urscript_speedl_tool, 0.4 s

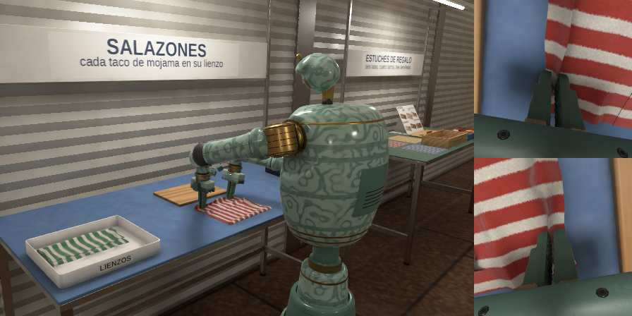R -21 628 1792, -16 98 -14, -71 -2 71, 5. L -140 630 1668, -1 100 1, 72 1 -69, 6. Base. Camera 643, 1 24 97, 100 -2 0

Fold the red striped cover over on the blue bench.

speedl(in_tool([0.000, 0.000, 0.000, 0.00, 0.00, 0.00]), a=5) # right
rq_move(239) # right
speedl(in_tool([0.000, 0.001, 0.000, 0.00, 0.00, 0.00]), a=5) # left
rq_move(237) # left
set_base([0.000, 0.000, 0.000])
